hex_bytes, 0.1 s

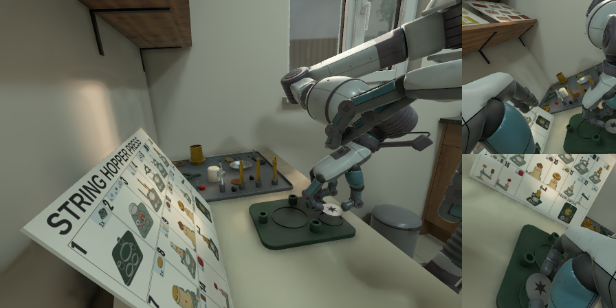R 225 302 446, -1 100 0, -100 -1 3, 25, tips 25 27 134, 25 88 135, 9 55 79. L 197 111 250, -27 90 35, 54 45 -71, 119, tips 21 14 152, 30 -130 154, 6 -130 154. Base. Camera 344, -2 30 95, 100 7 0

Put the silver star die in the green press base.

8027FA808800800800EC6800800800800800800800800800800800800800800800000800800800800800800800800800800800800
